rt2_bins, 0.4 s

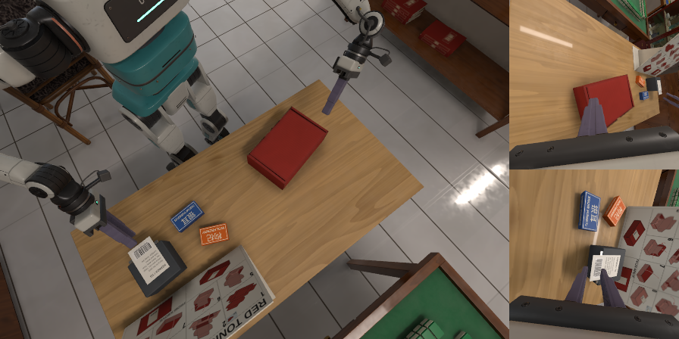R 345 -489 882, 55 -15 -82, 79 -22 57, 30. L 602 198 913, 5 -65 -76, -15 -76 63, 0. Base. Camera 669 -307 1600, -20 27 -94, 82 58 -1

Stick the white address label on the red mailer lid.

0 127 126 128 127 128 129 194 128 128 128 128 128 128 255 128 128 128
